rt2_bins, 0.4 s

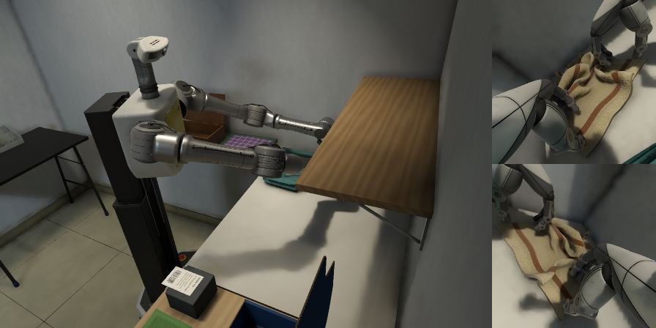R 814 31 35, 2 1 -100, 97 25 2, 45, tips 14 21 134, 24 82 135, 7 81 135, -12 81 131. L 838 210 35, 2 -2 -100, -85 53 -3, 45, tips 14 -20 134, 25 -81 136, 7 -81 135, -11 -82 131. Base. Camera 467 -1113 904, -7 85 -52, 100 2 -10

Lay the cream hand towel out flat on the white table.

0 128 128 116 128 128 128 146 128 128 128 128 128 128 128 128 128 128 128 128 128 128 116 128 128 128 144 128 128 128 128 128 128 128 128 128 128 128 128 128 128 128
